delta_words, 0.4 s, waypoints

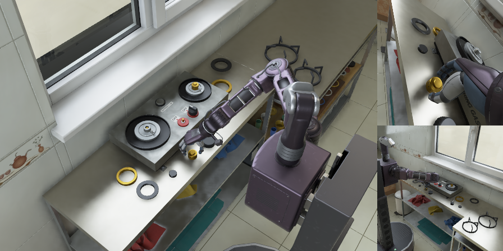R 17 1214 966, 0 100 0, -100 0 -4, 47, tips 13 10 104, 20 69 105, 5 69 105, -8 34 56, -18 33 50. Base. Camera 1232, 0 74 67, 100 0 0

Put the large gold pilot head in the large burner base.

R down 4 tipaway 0 open 1t500500500i500500500m500501499r500500500l500500500 B500500500
